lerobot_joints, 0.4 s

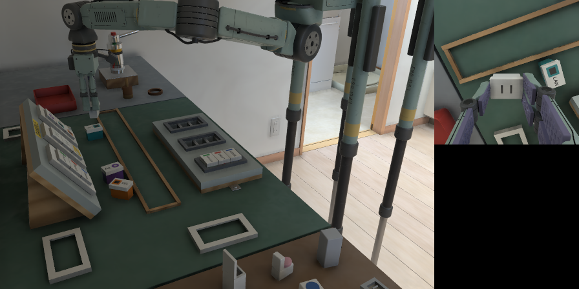R joints -19 108 99 80 -109 -84 -39, 781 -212 83, 0 0 -100, 33 94 0, 43. Torso joints 611. Base. Camera 946 974 540, -38 -80 -47, -90 43 0
{"j1.pos": -18.7, "j2.pos": 107.5, "j3.pos": 99.3, "j4.pos": 79.7, "j5.pos": -108.8, "j6.pos": -84.3, "j7.pos": -39.4, "grip.pos": 36, "t1.pos": 611.3, "forward.pos": 0.0, "left.pos": 0.0, "turn_left.pos": 0.0}

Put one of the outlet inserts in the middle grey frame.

{"j1.pos": -36.1, "j2.pos": 108.4, "j3.pos": 89.9, "j4.pos": 97.8, "j5.pos": -108.2, "j6.pos": -87.8, "j7.pos": -47.8, "grip.pos": 26, "t1.pos": 610.7, "forward.pos": 0.1, "left.pos": 0.0, "turn_left.pos": 0.0}
